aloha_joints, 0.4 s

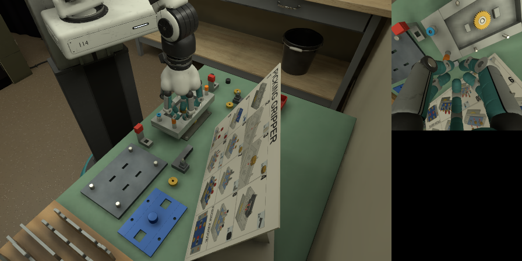R joints -14 22 128 -3 30 -15, 459 90 125, 1 -3 -100, 86 52 0, 24, tips 0 -20 147, 19 -6 147, 11 16 146, -12 16 146, -19 -6 146. Torso joints 775. Base. Camera 938 -186 636, -57 38 -73, 57 82 -2
[-0.238, 0.379, 2.228, -0.060, 0.529, -0.255, 0.15, 0.000, -0.020, 0.147, 0.019, -0.006, 0.147, 0.011, 0.016, 0.146, -0.012, 0.016, 0.146, -0.019, -0.006, 0.146, 0.775, 0.000, 0.000, 0.000]

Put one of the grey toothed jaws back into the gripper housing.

[-0.083, 0.586, 2.000, -0.004, 0.553, -0.311, 0.16, 0.000, -0.020, 0.147, 0.020, -0.006, 0.147, 0.012, 0.016, 0.146, -0.012, 0.016, 0.147, -0.019, -0.006, 0.146, 0.775, 0.000, 0.000, 0.000]
